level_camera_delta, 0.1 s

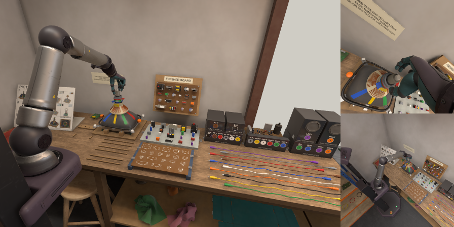R -334 424 1111, 0 100 -2, 33 2 94, 55, tips 14 12 124, 24 81 125, 6 82 125, -10 40 66, -21 39 60. Base. Camera 708, 1 46 89, 100 -3 0

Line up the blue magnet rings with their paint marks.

R499486500500500500499t499500500i500500500m500500500r500500500l500500500 B500500500
